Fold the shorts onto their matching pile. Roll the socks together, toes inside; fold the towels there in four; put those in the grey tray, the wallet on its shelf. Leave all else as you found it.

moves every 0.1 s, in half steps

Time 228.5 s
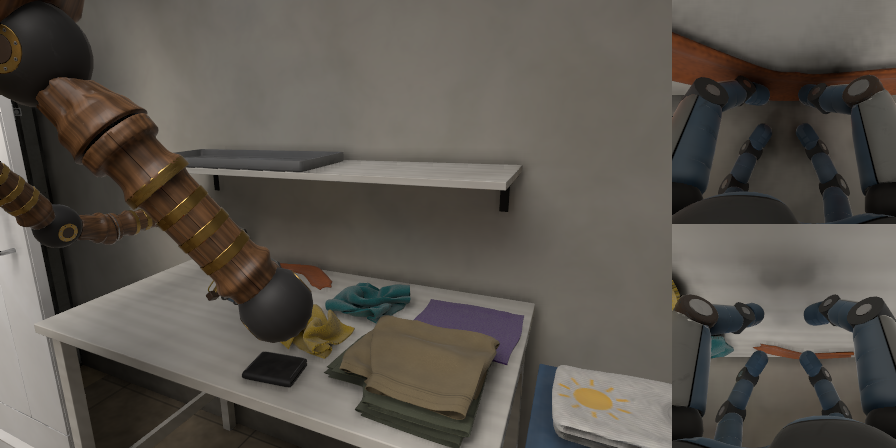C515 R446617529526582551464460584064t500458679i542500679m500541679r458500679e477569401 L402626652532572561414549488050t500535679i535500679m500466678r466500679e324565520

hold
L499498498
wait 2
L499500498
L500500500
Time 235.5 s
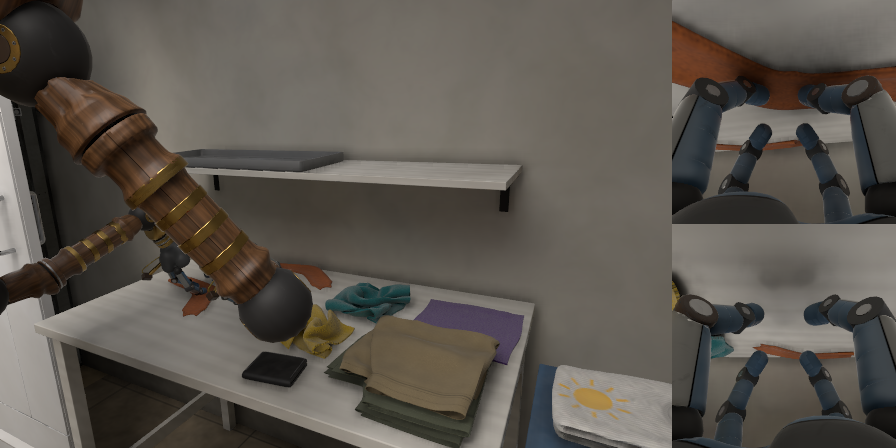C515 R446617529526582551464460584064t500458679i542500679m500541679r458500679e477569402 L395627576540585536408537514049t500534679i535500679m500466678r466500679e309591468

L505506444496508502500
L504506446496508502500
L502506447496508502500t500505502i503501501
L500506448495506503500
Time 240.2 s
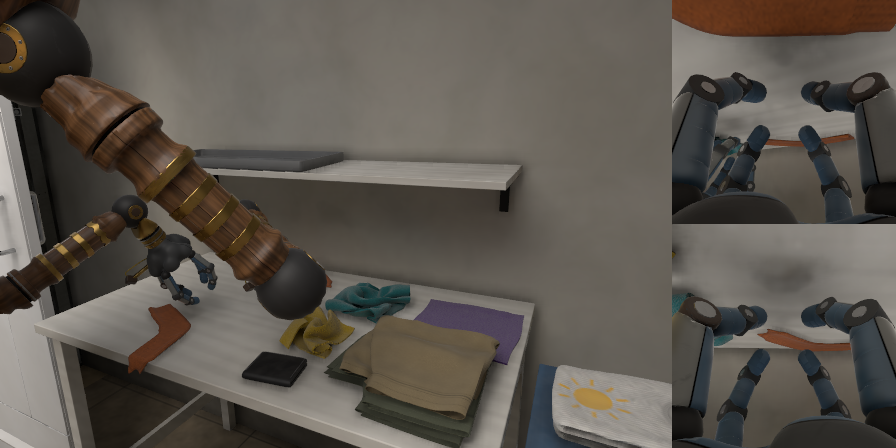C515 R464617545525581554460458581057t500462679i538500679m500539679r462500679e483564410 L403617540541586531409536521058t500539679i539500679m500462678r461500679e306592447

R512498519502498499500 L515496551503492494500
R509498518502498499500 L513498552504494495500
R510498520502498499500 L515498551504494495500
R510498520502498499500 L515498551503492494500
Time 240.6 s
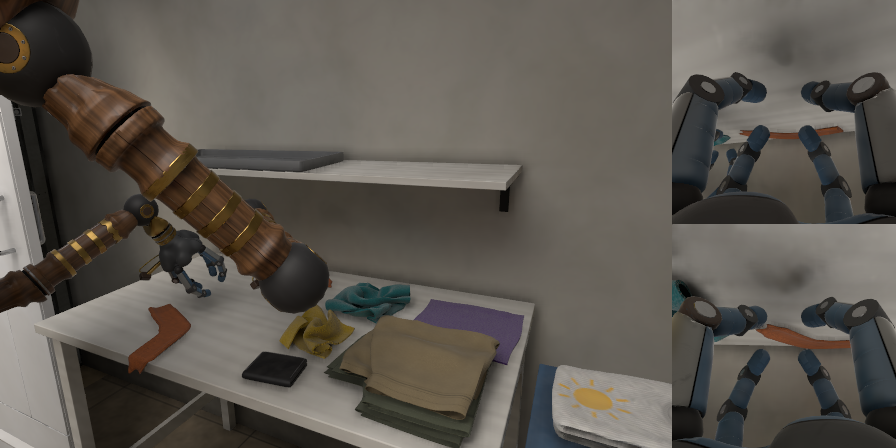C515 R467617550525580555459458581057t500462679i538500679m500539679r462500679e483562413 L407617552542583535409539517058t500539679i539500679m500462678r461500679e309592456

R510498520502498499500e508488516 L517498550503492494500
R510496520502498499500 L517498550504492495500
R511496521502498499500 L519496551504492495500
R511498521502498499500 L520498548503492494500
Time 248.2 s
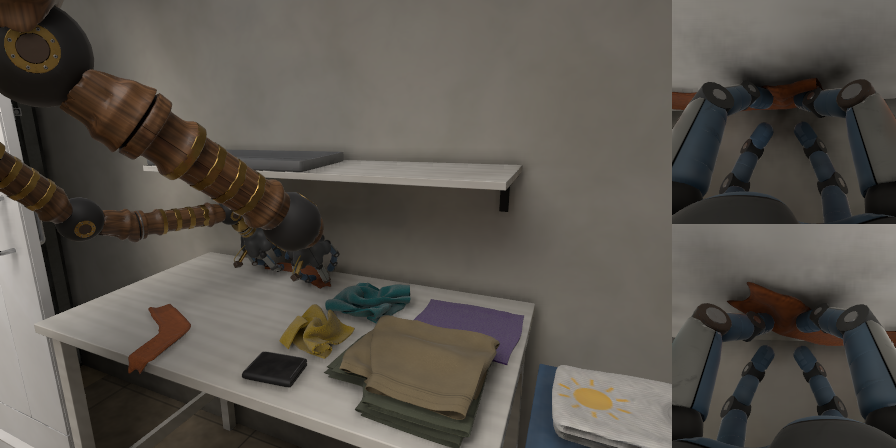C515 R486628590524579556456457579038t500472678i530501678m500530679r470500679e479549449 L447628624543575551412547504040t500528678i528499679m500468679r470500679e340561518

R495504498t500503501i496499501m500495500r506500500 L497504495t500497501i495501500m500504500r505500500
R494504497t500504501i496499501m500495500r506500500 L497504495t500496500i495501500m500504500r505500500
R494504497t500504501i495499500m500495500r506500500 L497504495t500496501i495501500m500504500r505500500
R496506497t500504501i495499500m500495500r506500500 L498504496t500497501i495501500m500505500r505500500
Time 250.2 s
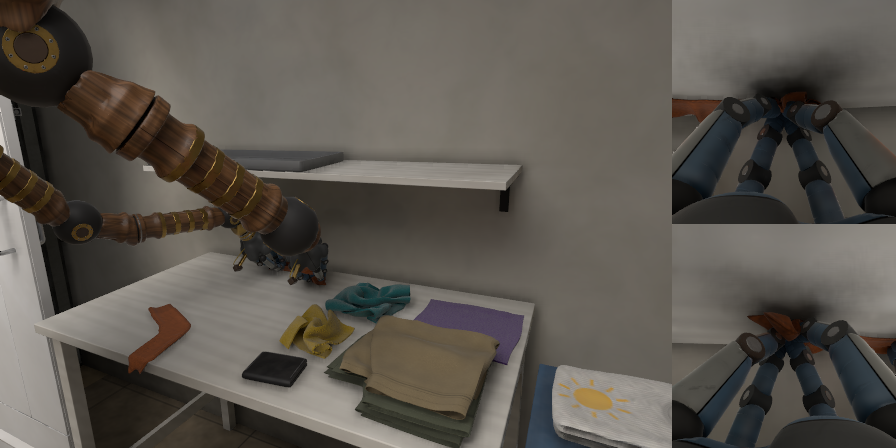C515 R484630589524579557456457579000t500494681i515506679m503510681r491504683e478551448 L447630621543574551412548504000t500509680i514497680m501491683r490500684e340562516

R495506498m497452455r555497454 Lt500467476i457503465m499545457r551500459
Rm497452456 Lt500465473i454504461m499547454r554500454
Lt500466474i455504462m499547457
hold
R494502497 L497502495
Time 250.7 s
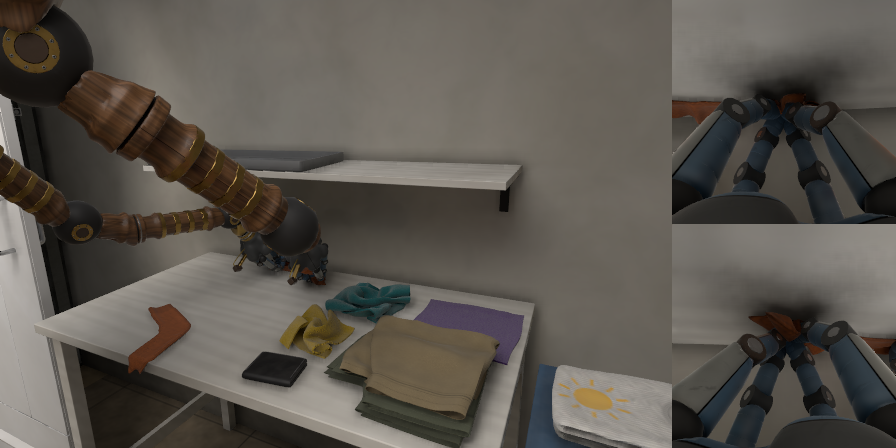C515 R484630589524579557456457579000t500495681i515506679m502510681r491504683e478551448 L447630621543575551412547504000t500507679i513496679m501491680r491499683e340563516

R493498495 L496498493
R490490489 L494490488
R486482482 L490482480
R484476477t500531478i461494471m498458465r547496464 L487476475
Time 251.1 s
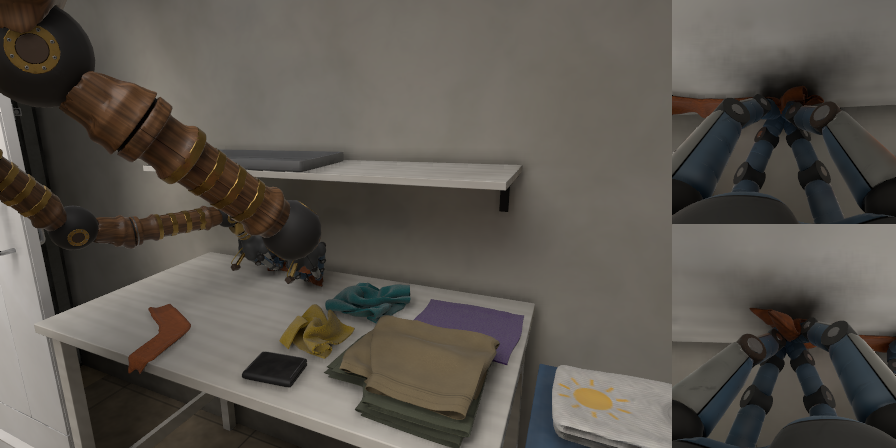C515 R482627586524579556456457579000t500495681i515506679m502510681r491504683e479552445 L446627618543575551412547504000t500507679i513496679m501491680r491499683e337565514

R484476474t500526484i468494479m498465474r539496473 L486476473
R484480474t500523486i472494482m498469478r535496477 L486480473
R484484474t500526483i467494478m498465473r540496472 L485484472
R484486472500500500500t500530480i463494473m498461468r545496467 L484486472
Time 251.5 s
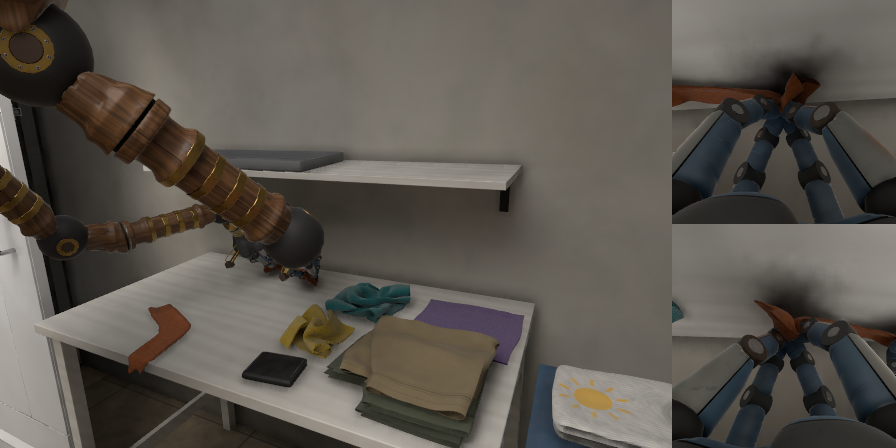C515 R479623581524579557456457579000t500495681i515506679m502510681r491504683e481554439 L443623612543575551412547504000t500507679i513496679m501491680r491499683e333570510

R483486471t500533477i460494469m498457464r549496462 L483486471
R483486468t500531478i461494471m498459466r547496464e508504480 L484486470
R483488468t500532477i460494469m498457464r549496462 L484490470
R484492470t500535474i456494465m498454459r553496457 L483492471
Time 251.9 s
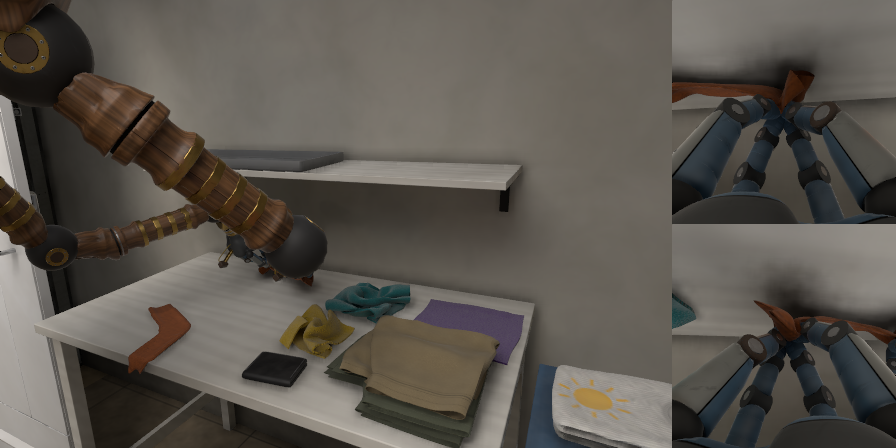C515 R475621574524579557456456579000t500495681i515506679m502510681r491504683e482556433 L440621606543575551412547504000t500507679i513496679m501492680r491499683e329575504

R484496474t500537473i455494463m498452457r554496455 L484494472
R484496479t500534476i458494467m498455461r551496459 L486496478
R489498483t500528481i464494475m498462470r544496469 L489498483
R494498488t500523486i472494482m498469478r535496477 L492500488
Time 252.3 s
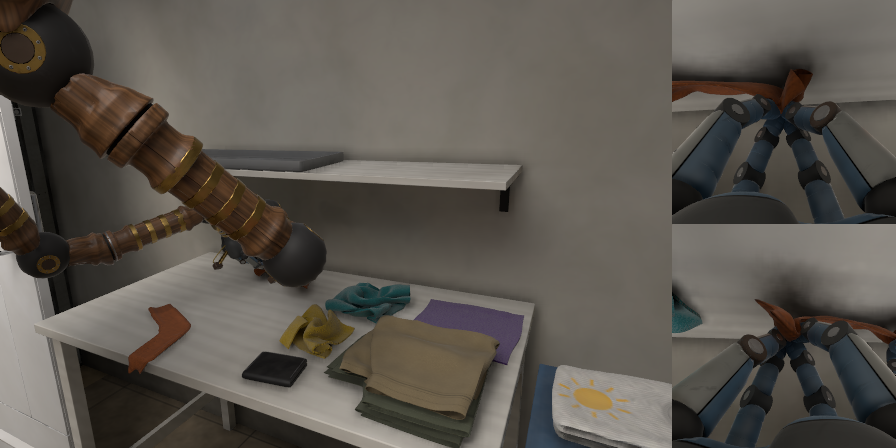C515 R473620570524579557456456579000t500495681i515506679m502510681r491504683e482558429 L437620602543575551412547504000t500507679i513496679m501492680r491499683e326578500

R495498494t500519488i476494485m498474482r531496481 L496498493
hold
Rt500520488
R499498498
hold
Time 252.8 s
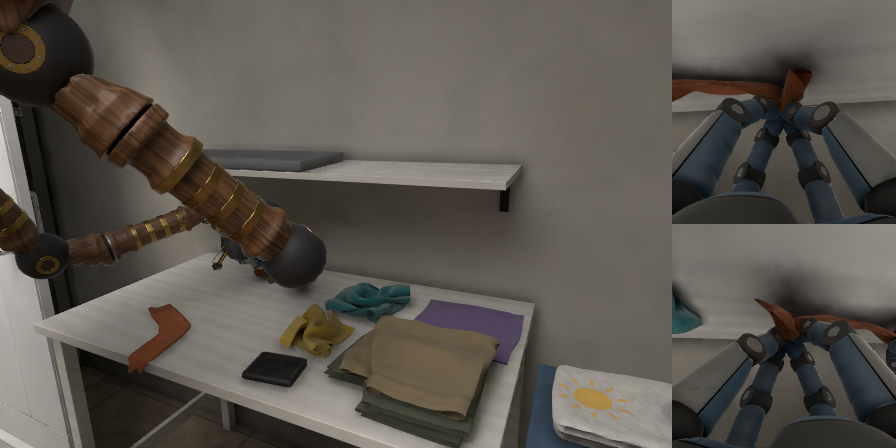C515 R473620569524579557456457579000t500494681i516506679m502509681r490503683e482559428 L437621601543575551412547504000t500507679i513496679m501492680r491499683e326578499

hold
hold
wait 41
R489496497 L493496499500502500500
R479494495500502500500 L487494500
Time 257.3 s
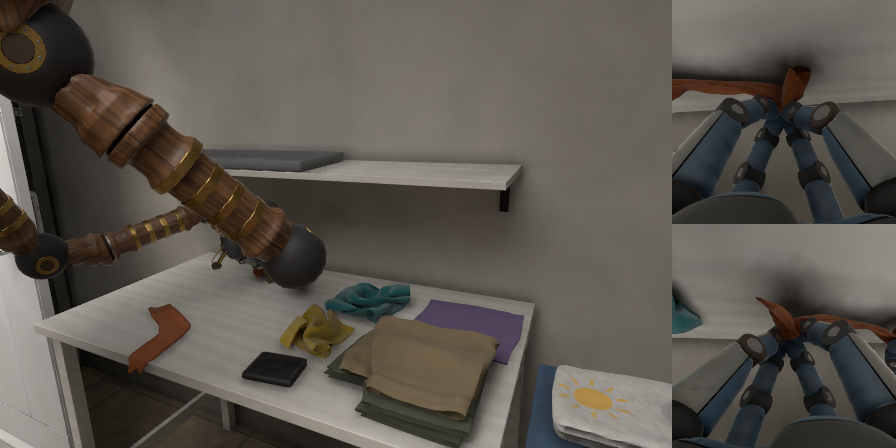C515 R471620569524579557456456579000t500494681i516505679m502509681r490503683e482559428 L436620601543575550412547505000t500507679i513496679m500492680r491499683e326578499

R469492493498504501500 L480492501500504500500
R463490494498504501500 L476490501500506500500
R459490494499504503500e489502514 L473490500498504501500
R458490493499504503500 L475492499498504501500
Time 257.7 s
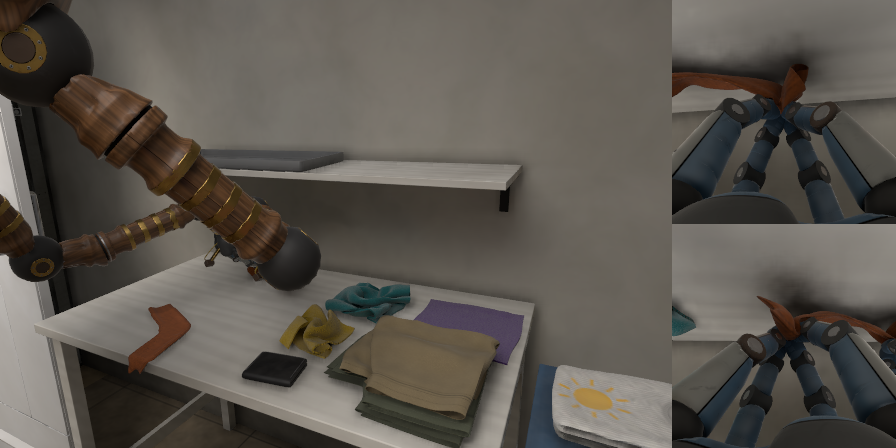C515 R465619568524580555459456580000t500494681i516505679m502509681r490503683e479560429 L432619601544575549412547507000t500507679i513496679m500492680r491499683e323579498

R460490489498506501500 L475490499498506501500
R459490490498506501500 L474490498498506501500
R460490492499504503500 L474490498498506501500
R459492490499504503500 L474492498499506503500
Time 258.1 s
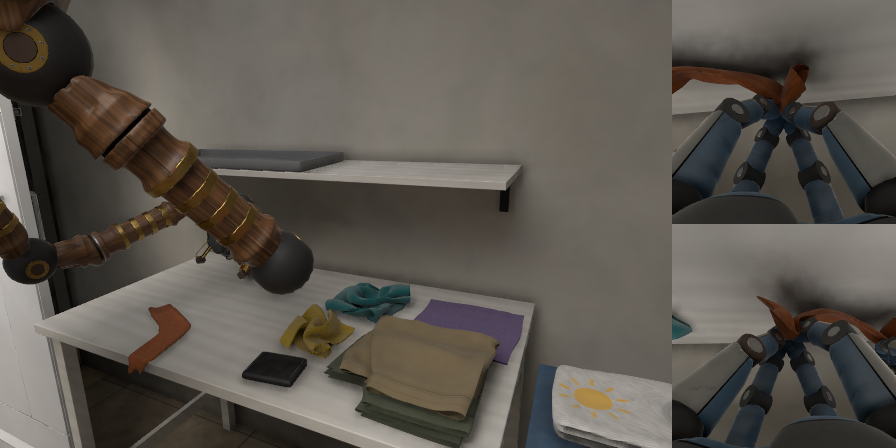C515 R455617565525581554464456582000t500494681i516505679m502509681r490503683e476562431 L426617601546576546412546511000t500507679i513496679m500492680r491499683e320580497

R460492489498504501500 L476492497499504503500
R460492489498504501500 L475492495498504501500
R460492487497506504500e489502514 L475492495498506501500
R460492487497506504500 L475492495498506501500
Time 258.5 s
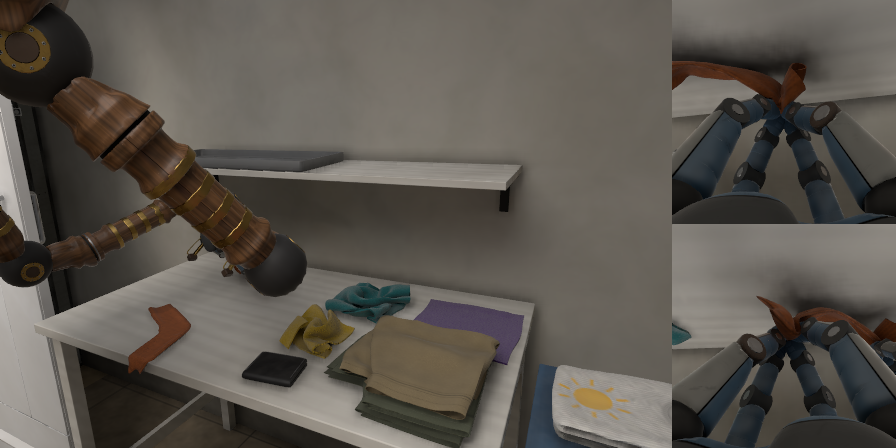C515 R447615563525582552467457584000t500494681i516505679m502509681r490503683e473564432 L422616600546577544412545514000t500507679i513496679m500492680r491499683e318581496

R461492486498504501500 L472492494499506503500
R461494486498504501500 L473492491498506501500
R461492486498506501500 L475492491498506501500
R463492485499506503500 L475494491499506503500
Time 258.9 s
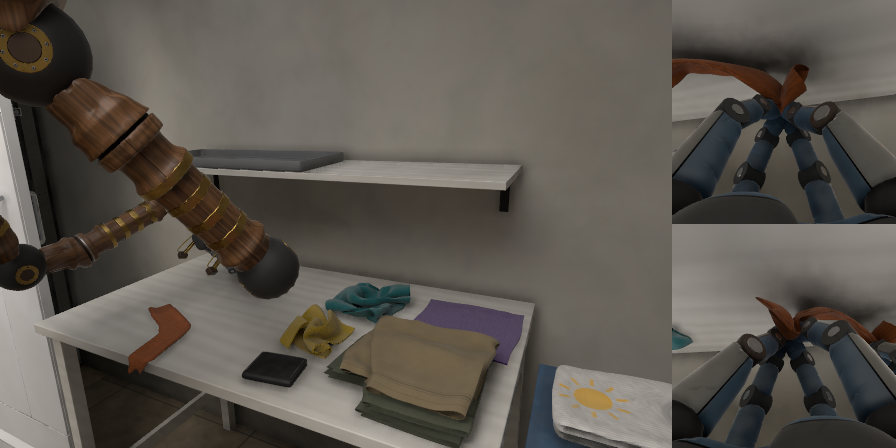C515 R438614560526583549471458586000t500494681i516505679m502509681r490503683e470566434 L415614598547578540412544518000t500507679i513496679m500492680r491499683e315583494

R462494484499506503500 L475494491499506503500
R462494484497504504500 L475496491498504501500
R462494484496504502500 L475494491498506501500
R463494481498506501500 L476494488498506501500
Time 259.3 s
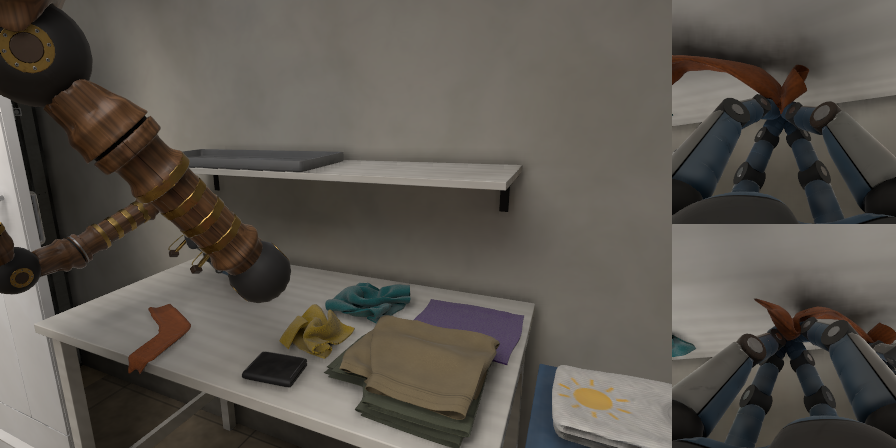C515 R431613557526584547475459588000t500494681i516505679m502509680r490503684e466568435 L411613597548579538412543521000t500507679i513496679m501492680r491499683e313584491

R463496481499506503500e484506508 L475494486498506501500
R463496481499506503500e487504509 L475494486499506503500
R465494480498506501500 L475496486499506503500
R464496478496504502500 L474496484498506501500
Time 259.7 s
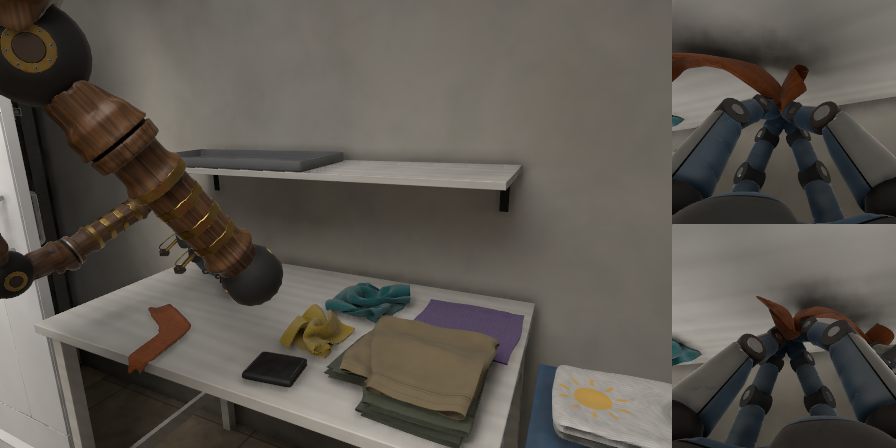C515 R422612552527585545480459589000t500494681i516505679m502509680r490503684e462570436 L404613593549580535413543525000t500507679i513496679m501492680r491499683e311585488

R466496477497504504500 L476496483498506501500
R466496477499506503500 L477496482499506503500
R466496477499506503500 L475498482497506504500
R467498475497506504500 L475496482496506502500
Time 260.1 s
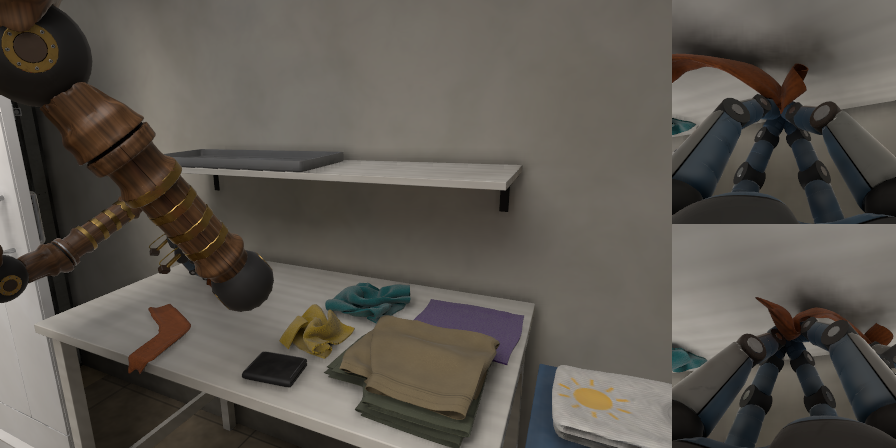C515 R415612548526586543484460590000t500494681i516505679m502509680r490503684e458572436 L399612590549581532413542528000t500507679i513496679m501492680r491499683e309586485

R467498475496506502500 L476496481498508501500
R471496474498506501500 L478498480
R483498484 L488498486498504501500
L497498495
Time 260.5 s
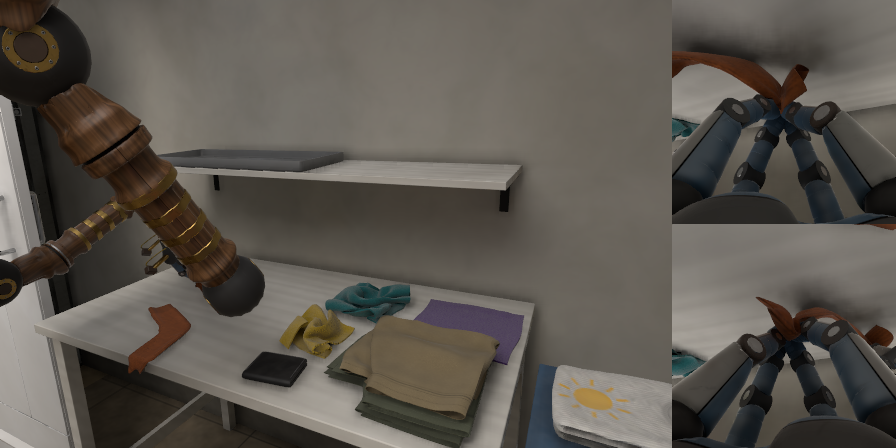C515 R409611543527587541488461591000t500494681i516505679m502509680r490503684e454575435 L395612586550582529415542531000t500507679i513496679m501492680r491499683e308588482

hold
hold
R499498498
hold
L500498496
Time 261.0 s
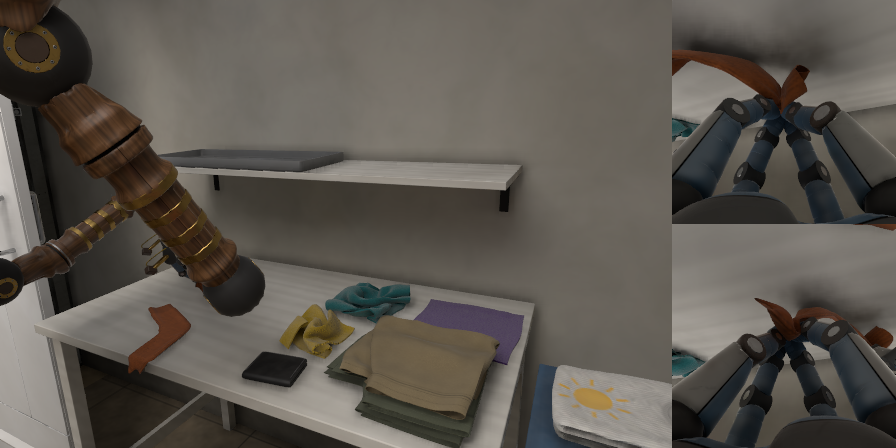C515 R409612543527587541488461591000t500494681i516505679m502509680r490503684e454575436 L395612587550582528414541531000t500507679i513496679m500492680r491499683e308587483

L502498495
hold
hold
hold
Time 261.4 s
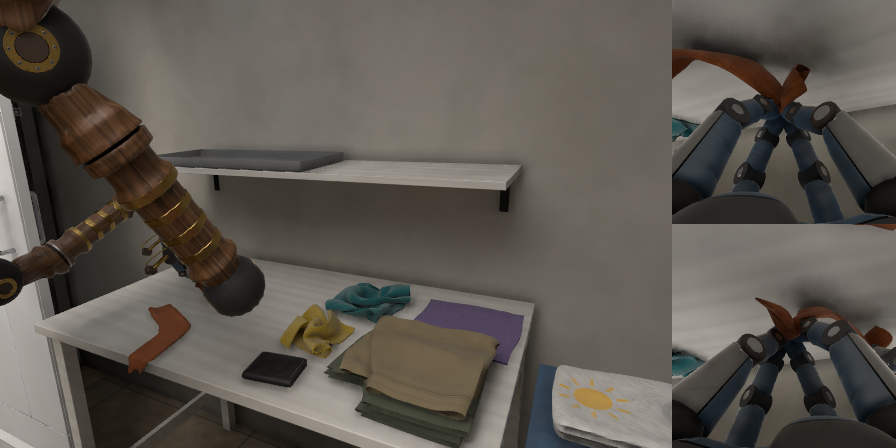C515 R410612544527587541488461591000t500494681i516505679m502509680r490503684e454575436 L396612586550582528414541531000t500507679i513496679m500492680r491499683e308587482

R486498487499502503500e499500503 L490498489501502502500
R474496475499506503500 L481496481501506502500
R470496468498506501500 L478496475498506501500
R470498468499506503500 L477498473498506501500
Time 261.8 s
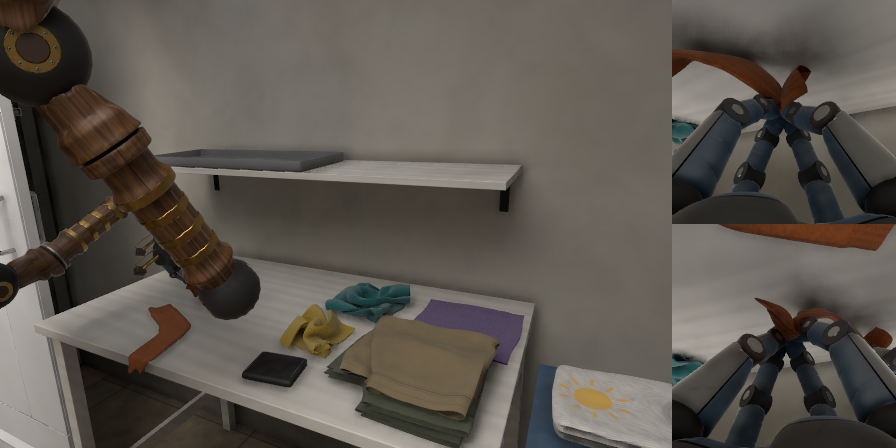C515 R404611538527588539492461592000t500494681i516505679m502509680r490503684e452576435 L392612582550582526415541534000t500507679i513496679m500492680r491499683e307588479

R474498471497506504500 L478498475499508503500
R475498470497506504500 L478498475497508504500
R475498468498506501500 L480498474496506502500
R474500466498506501500 L481498472498506501500
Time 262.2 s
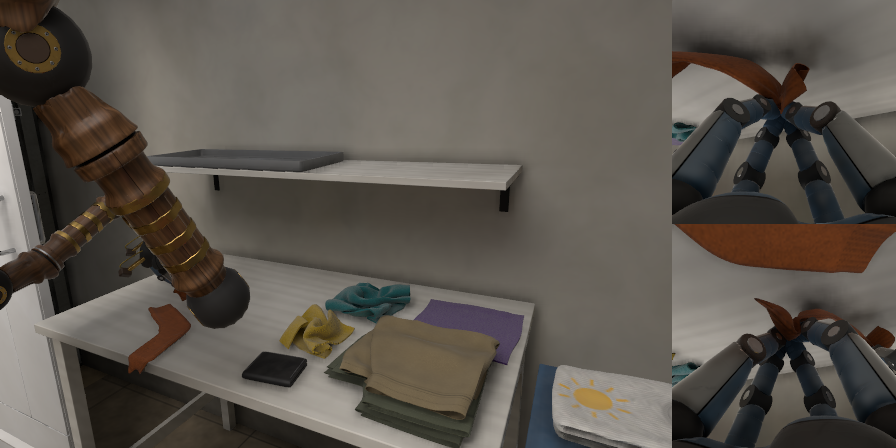C515 R398611532526589537497463593000t500494681i516505679m502509680r490503684e447579433 L387611577550583523417540538000t500507679i513496679m500492680r491499683e306590475

R475498465497506504500e487506493 L481498472499506503500
R477498465497506504500 L483498471499508503500
R482500464496506502500 L484498472498508501500
R482500464497506504500 L484500470496506502500
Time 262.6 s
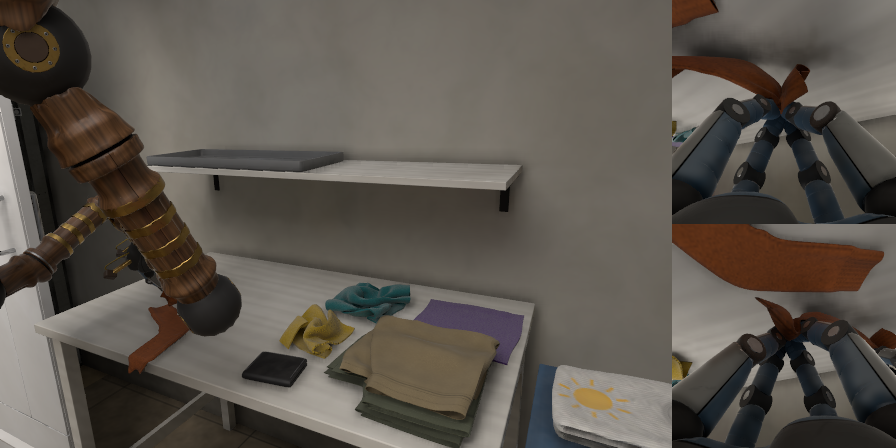C515 R394611524526590534502464593000t500494681i516505679m502509680r490503684e444581430 L383611571551584519418539542000t500507679i513496679m500492680r491499683e306590470

R482498464497508504500 L483500468497506504500
R481500463496508505500 L483500468497508506500
R481500463494506505500 L484500465497508506500
R482502462494506505500 L483502464497506506500
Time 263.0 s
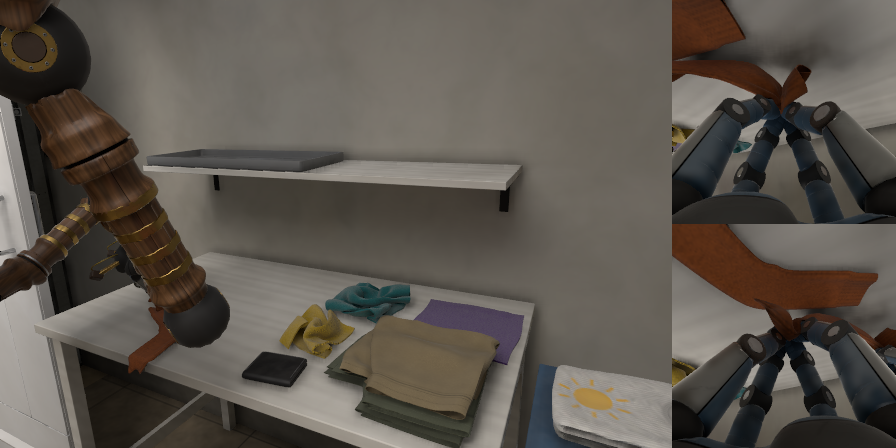C515 R389611516524592530508468594000t500494681i516505679m502509680r490503684e440584425 L379612563548586515419537545000t500507679i513496679m500492680r491499683e306591466

R483502464494506505500 L483502464497506506500
R483502464494506505500e486508487 L484502465497506506500
R486504469496506505500e490506489 L486502469497506504500
R488504477496506505500e515494508 L487502475497504504500
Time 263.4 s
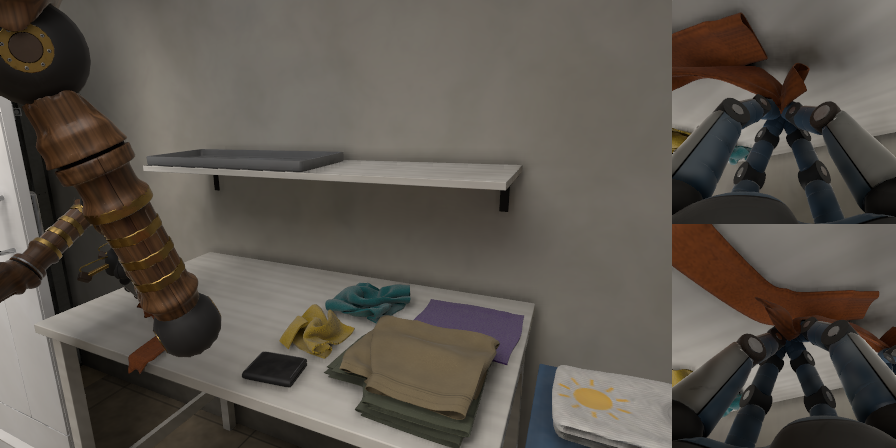C515 R386612509521594525514471595000t500494681i516505679m502509680r490503684e437586421 L376613556546588511420535548000t500507679i513496679m500492680r491499683e306592461

R488502477496504505500e558470542 L487502475497504504500
R490504472496504505500t500524486i471495482m498470479r536497477e563466544 L487504471497506504500
R490506467494506505500t500527483i467495477m498466474r541497472e542478525 L487506466497506506500
R488508463492508506500t500530480i463495473m498462470r545497467e522490509 L486508464497508506500
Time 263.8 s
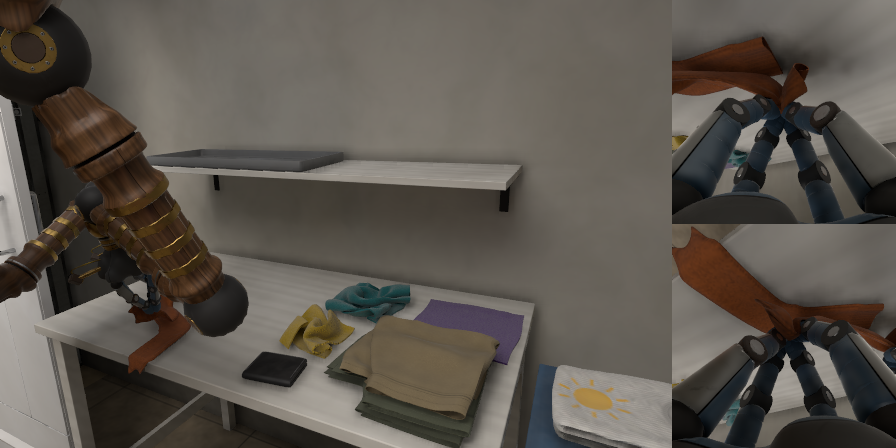C515 R383614503519596522519475595000t500494681i516505679m502509680r490503683e447580428 L373614550543590508421533551000t500507679i513496679m500492680r491499683e306592456

R488510463493508508500t500533477i459495469m498458465r549497462e511498494 L488510463497508506500
R497518468494504505500t500530480i463495473m498462470r545496467e511500483 L496518466
R506524472t500525484i469495479m498468476r539496474 L507524469499502503500
R514528475t500520488i476495485m498475483r531496481 L513528473
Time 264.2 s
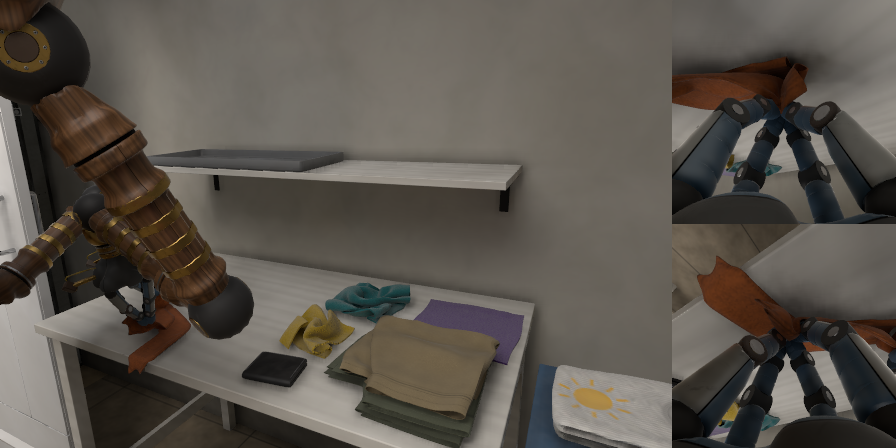C515 R383618496517597518522478595000t500494681i516505679m502509680r490504683e450580425 L373619543541591505421532553000t500507679i513496679m500492680r491499683e306592450

R515528477 L515528477
R514526475t500522487i473495483m498472481r534496479 L516526474
R513524473 L515524472
R513522473t500520488i475495485m498474483r532496481 L513522473
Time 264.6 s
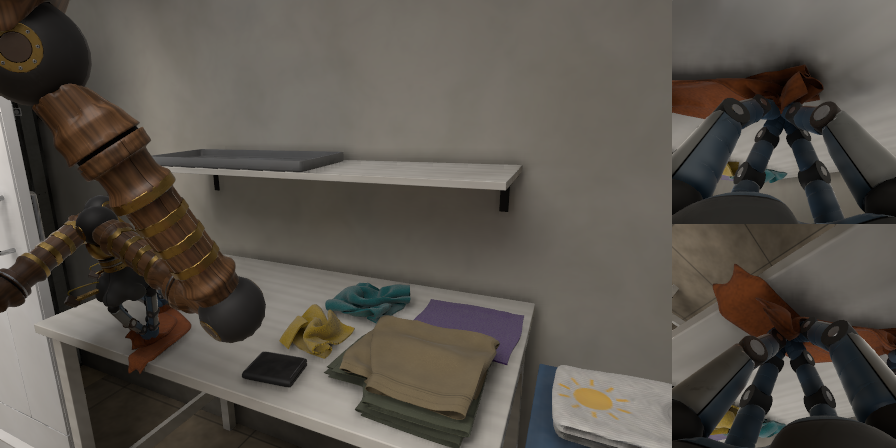C515 R386624491517597518522478595000t500494681i516505679m502509680r490503684e456579420 L376625537541591505421532553000t500507679i513496679m500492680r491499683e307592444

R512518476 L510518477
R510512481 L508512480
R505508488 L506508486
R501504493 L503504492
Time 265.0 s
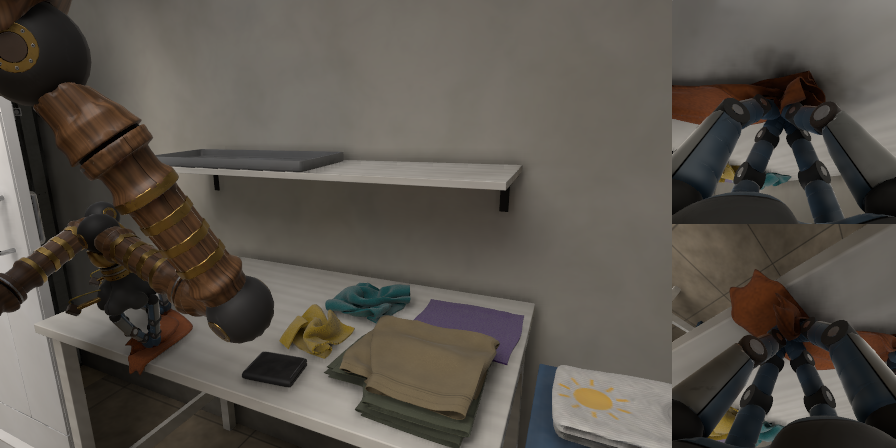C515 R388627488517597518522479595000t500494681i516505680m502509680r490503684e460577417 L378627534541591505421532553000t500507679i513496679m500492680r491499683e307592440

hold
R499500498
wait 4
L498500501
hold
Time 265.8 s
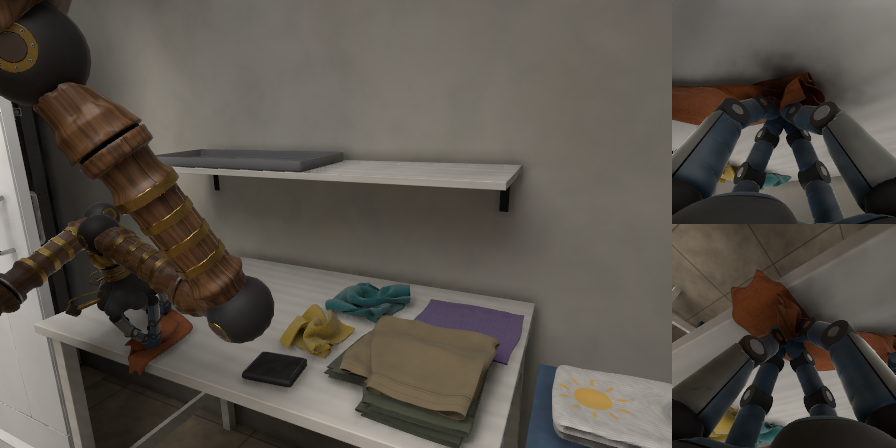C515 R388627487517597518522479595000t500494681i516505680m502509680r490503684e460577417 L378628534541591505421532553000t500507679i513496679m500492680r491499683e307592439

hold
L499500498
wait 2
Ri476496485m498475483r531497481 Lt500467475i456504463m500545459r553501455
Rt500509493i485496489m498485488r520497487 Lt500479483i468504474m500533471r539501469
R499498498t500489498i504496496m498508496r496497495 L500498500t500506497i496504492m500499494r508501489
Rt500472498i519496499m498528501r476497496 Lt500525500i521504500m500475499r476501496
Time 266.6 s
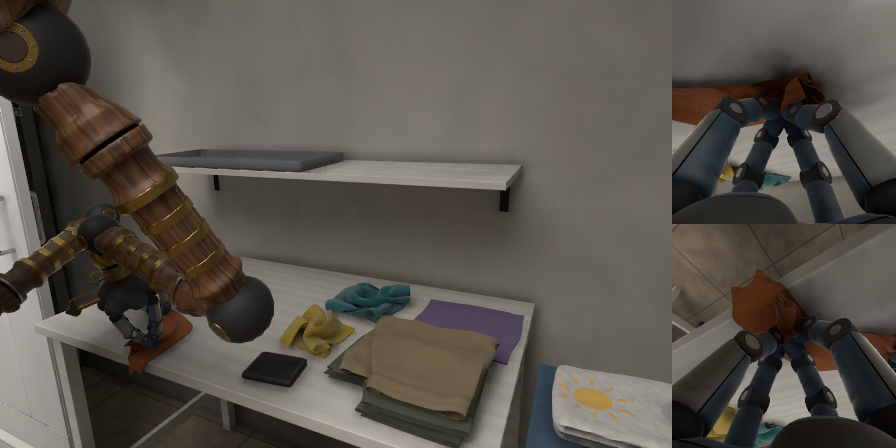C515 R388627487517597518522479595000t500493681i516505679m502509679r490503683e460577417 L378628534541591505421532553000t500508679i513496678m500492679r490500683e307592440

Rt500471499i522496501m497530501r474497498 Lt500529501i525504501m499469501r472500497
Rt500478499i519498502r477499499 Lt500524501i525502503m499474502
Ri508499502m500509500 Lt500514500i515501502m500487501
Rt500497500i502499501 Lt500510500i510501502
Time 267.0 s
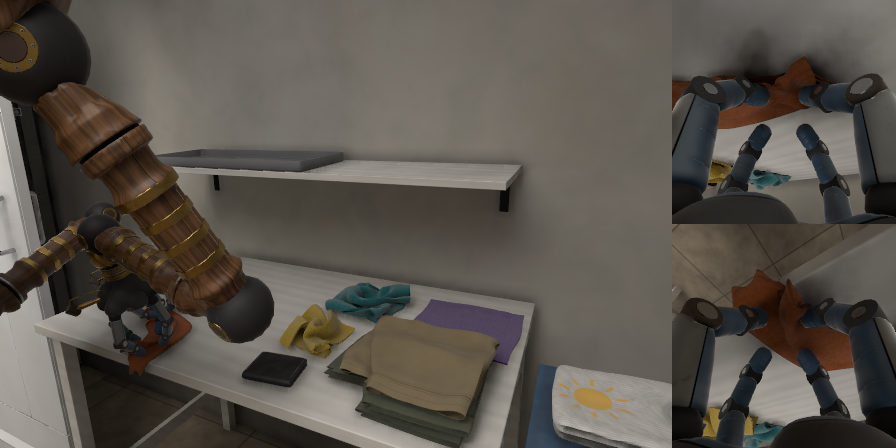C515 R388627487517597518522479595055t500462679i538500679m500537678r464500679e460577417 L378627534541591505421532553054t500536677i536500677m500463678r464500679e307592440

L499500498t500508501i508501502
R500498500t500501500 Lt500500501i499500500m500505498r506500498
L499500498t500489498i485500495m500518493r519500493
R500498500 Lt500478491i470500485m500532484r532500483
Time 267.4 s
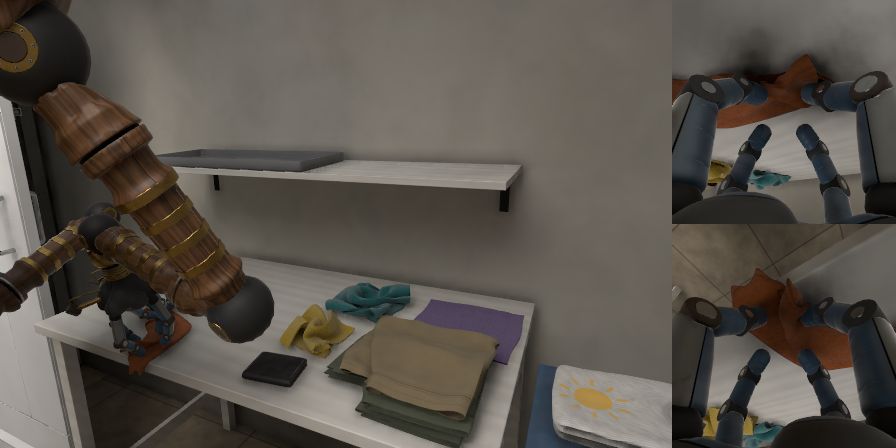C515 R388627487517597518522479595056t500462679i538500679m500538679r462500679e461577417 L378627534540591505421532553049t500536677i534500676m500468676r469500677e307592440

R502498499 L502500499t500475488i466500481m500534481r534500480
L502498499t500486494i481500491m500518491r518500491
L500496500t500500502i500500503m499500502r500499503
R500498500 L500496500t500507506i507499507m500493507r491497508
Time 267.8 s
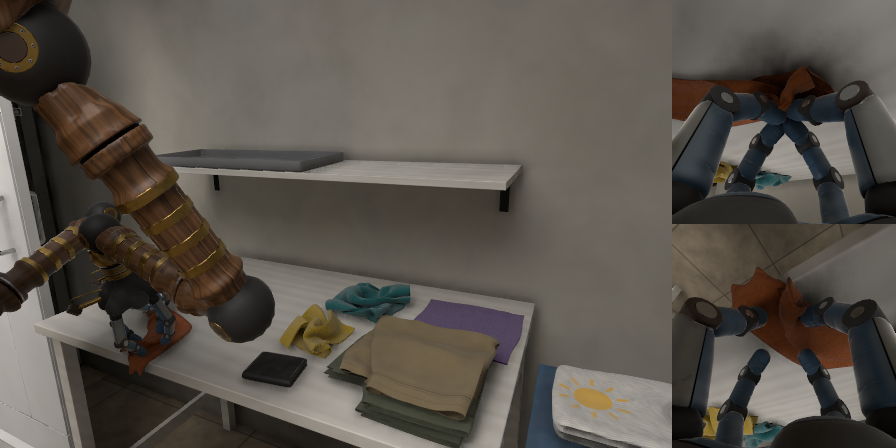C515 R389627488517597518522479595055t500462679i538500679m500538679r462500679e461577417 L378627534541591505421532553009t500518670i512501667m500489667r492503666e307592440

Lt500507506i510499507m500491507r489497508
R500498500 L500498500t500506505i510499506m500491506r490498507
L500496500t500504503i507500505m500493504r493500505
R501498497 Li505500503m500495503r495500503
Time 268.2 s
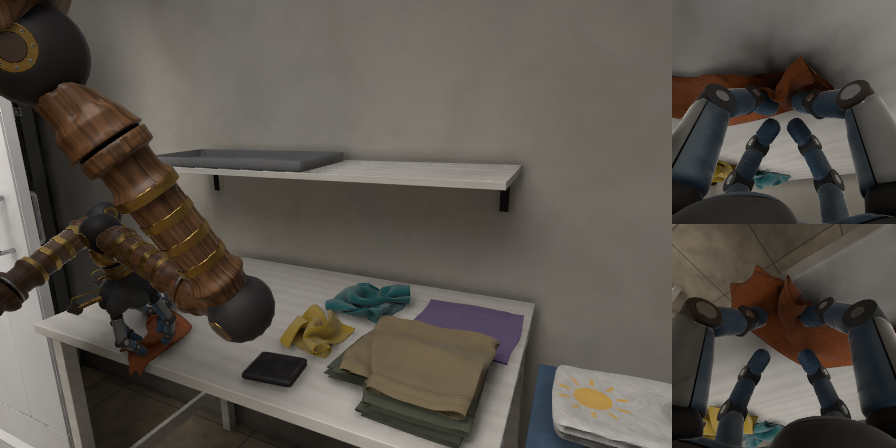C515 R389627488517597518522479595055t500462679i538500679m500538679r462500679e461577417 L379627534541591505421532553025t500525676i521500674m500480674r481500674e307592441

R501498497 Lt500502501i503500502
R500498500 L502498499i503500502m500497502r497500502
R500498500 L502496499
R500498500 Lt500501501i502500501m500498501r498500501
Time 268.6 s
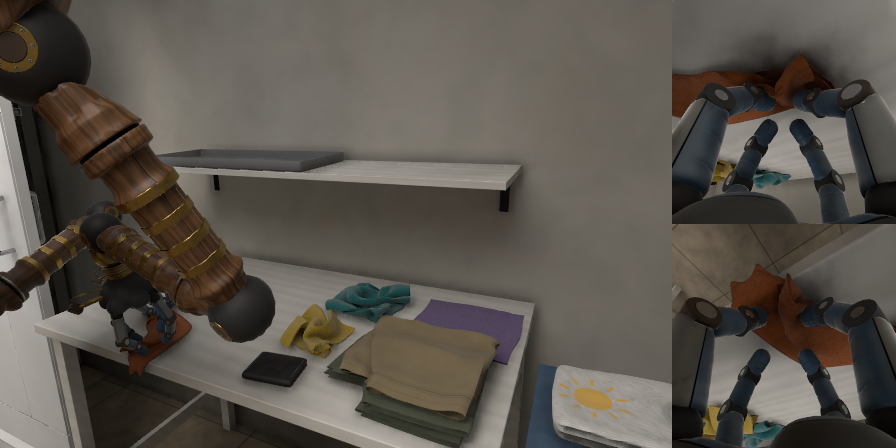C515 R389627488517597518522479595055t500462679i538500679m500538679r462500679e461577417 L379626535541591505421532553032t500527677i526500678m500476677r476500678e307592441

hold
R501498497 L500498500
R501498497 L500496500
R500498500 Li501500500
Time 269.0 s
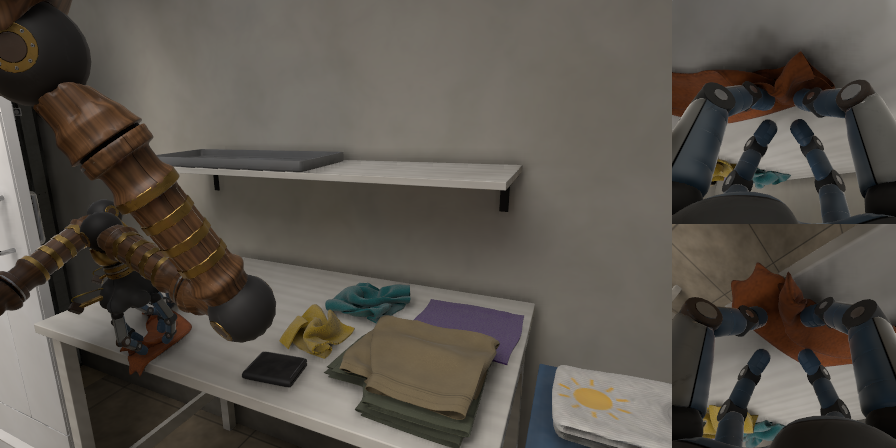C515 R389626488517597518522479595055t500462679i538500679m500538679r462500679e461577417 L379626535541591505421532553034t500528678i527500678m500475678r476500678e307592442

R500498500 L501498497
hold
Lm500499501
R499498498 Lr499500501
hold
L500498500
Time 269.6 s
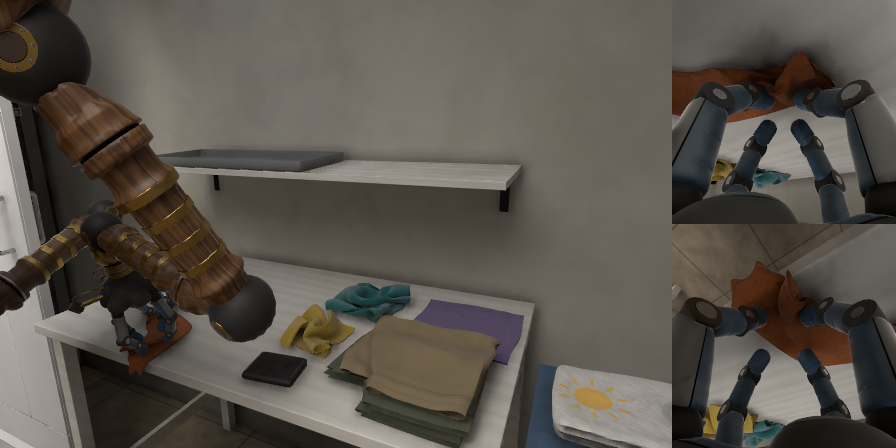C515 R390626488517597518522479595055t500462679i538500679m500538679r462500679e461577417 L379626535541591505421532553035t500528678i528500678m500474679r475500679e307592442

R499490498 L499490498
R499480498 L497480499
R499466498 L497468499
R500458500 L496458500t500505501i505500501m500493500r493500500
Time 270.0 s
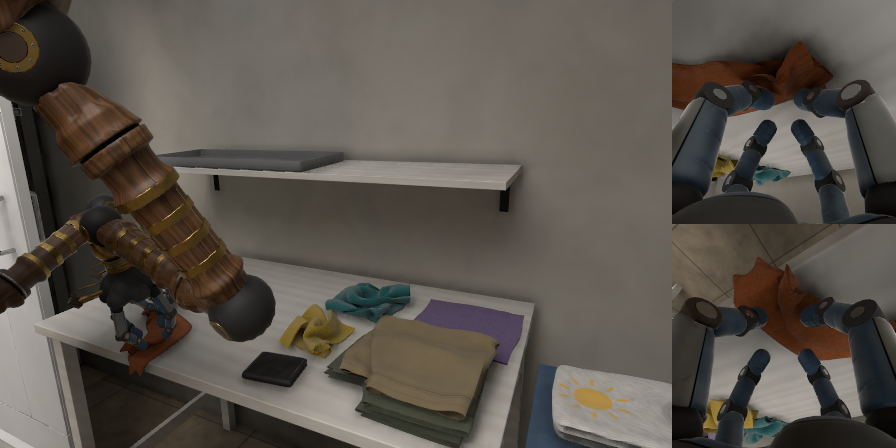C515 R390622488517597518522479595055t500462679i538500679m500538679r462500679e461577418 L379622535541591506421532553035t500528678i528500678m500474679r474500679e306592443

R502454499503498501500 L494456501500498500500t500510501i510500501m500488500r488500500
R504456498504494503500 L490456503498496501500
R513458495504488507500 L483458502498492501500t500505500
R525464492505482509500 L475462499498490501500
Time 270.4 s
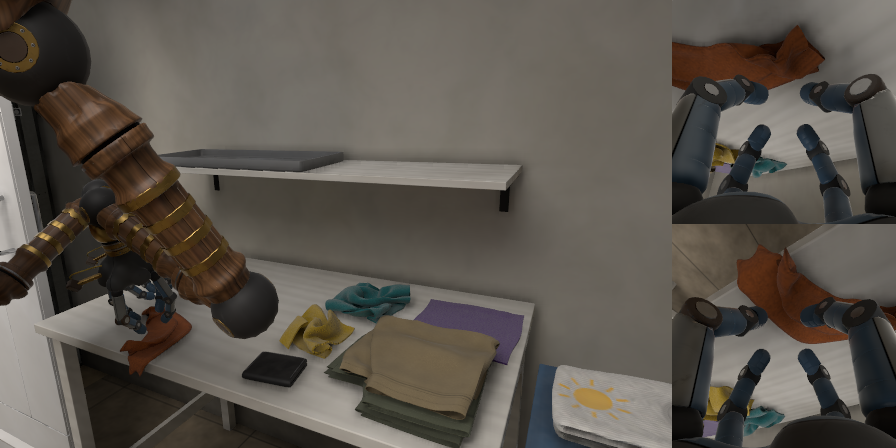C515 R390613488514597520519478596055t500462679i538500679m500538679r462500679e464575418 L377613535540591506420532551055t500537679i536500679m500463679r464500679e306592446

R534470487505480509500 L470468498498490501500
R538474482505482509500 L469474496498490501500
R540480482504484507500 L466480495498492501500
R540484482504486507500 L464484496498492501500
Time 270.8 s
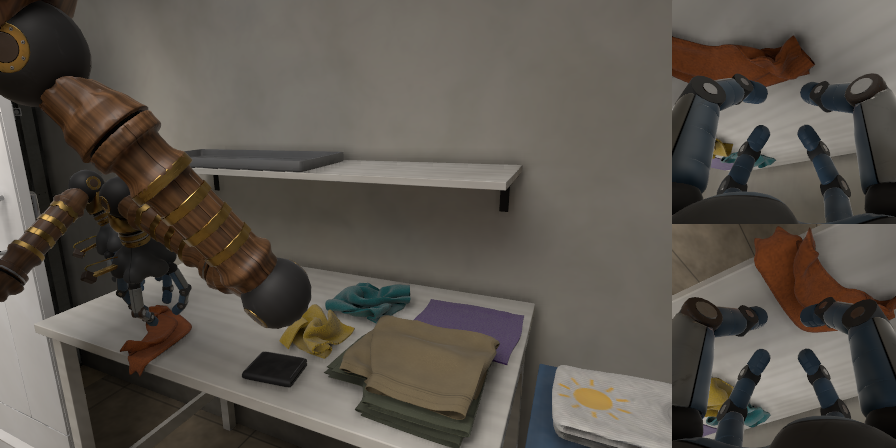C515 R399606485503597525505474597055t500462679i538500679m500538679r462500679e478567410 L370606535539592509416532543057t500538679i537500679m500462679r463500679e306592445

R543488482502488508500 L462486497498492501500e506500495
R543488482501488506500 L462488497499494503500e508500494
R543490482503490505500 L462490497499494503500
R542492481503490505500 L464492496498494501500
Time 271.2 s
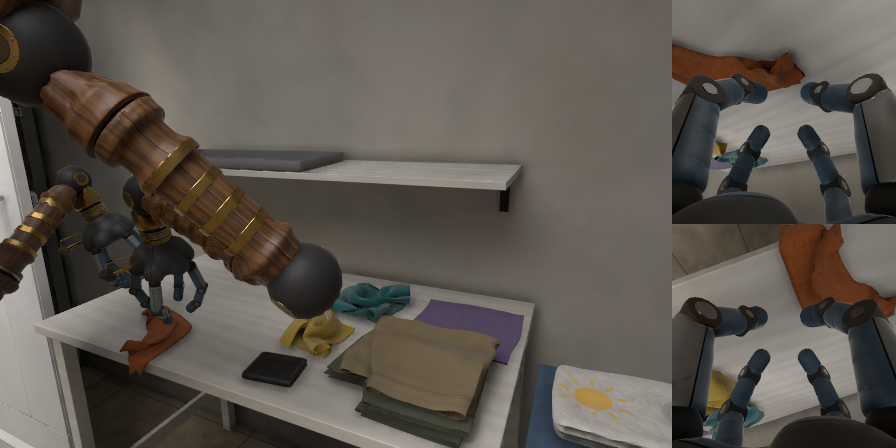C515 R407604482497596527499473596055t500462679i538500679m500538679r462500679e490558398 L363604535538592510413531539057t500538679i537500679m500462679r463500679e307592442

R542494481503490505500 L461494495498494501500
R543494482503490505500 L461494495499494503500
R539496484500492504500 L465496498499494503500
R533498485500492504500 L470498498498496501500
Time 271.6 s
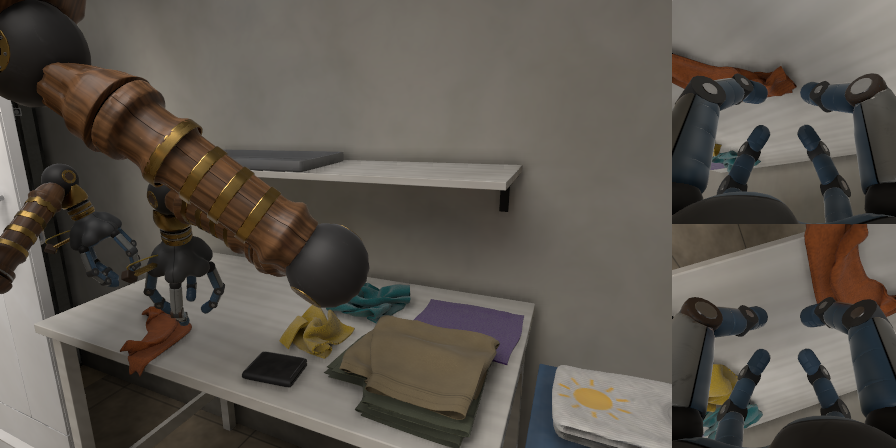C515 R418603478491595529492471595055t500462679i538500679m500538679r462500679e498548386 L354603534536593511411531534057t500538679i537500679m500462679r463500679e307592440

R524500490 L476500497
R517500494501498502500 L483500498500498500500
R507498496 L490500498
hold
